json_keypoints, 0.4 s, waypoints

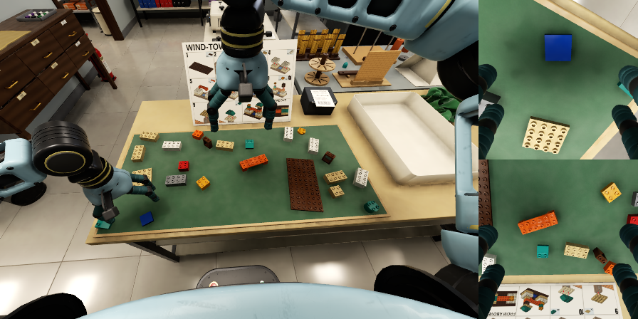R 411 -27 283, 0 0 -100, 1 100 0, 94, tips 19 -54 131, 19 55 132, -19 55 132, -19 -55 132. L 324 262 94, 0 0 -100, -45 89 0, 94, tips 19 54 131, 19 -55 131, -19 -55 131, -19 55 131. Base. Head -4 54. Camera 126 -3 534, 59 -4 -81, -7 -100 0
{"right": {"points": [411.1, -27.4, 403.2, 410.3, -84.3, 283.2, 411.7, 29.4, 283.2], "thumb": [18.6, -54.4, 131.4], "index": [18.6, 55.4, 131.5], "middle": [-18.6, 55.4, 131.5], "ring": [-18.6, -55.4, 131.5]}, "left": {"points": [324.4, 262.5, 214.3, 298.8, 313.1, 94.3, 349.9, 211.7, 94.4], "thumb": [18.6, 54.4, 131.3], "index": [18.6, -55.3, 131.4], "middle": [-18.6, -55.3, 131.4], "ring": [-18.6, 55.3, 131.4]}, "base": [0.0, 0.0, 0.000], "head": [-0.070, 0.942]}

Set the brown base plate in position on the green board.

{"right": {"points": [410.8, -108.6, 346.2, 408.2, -149.6, 226.2, 413.6, -67.5, 226.2], "thumb": [18.6, -35.2, 118.7], "index": [18.6, 38.6, 122.4], "middle": [-18.6, 38.6, 122.4], "ring": [-18.6, -38.6, 122.4]}, "left": {"points": [324.4, 261.6, 160.3, 306.1, 298.1, 40.3, 342.8, 225.2, 40.4], "thumb": [18.6, 34.5, 118.1], "index": [18.6, -38.2, 121.3], "middle": [-18.6, -38.2, 121.3], "ring": [-18.6, 38.2, 121.3]}, "base": [0.0, 0.1, 0.000]}
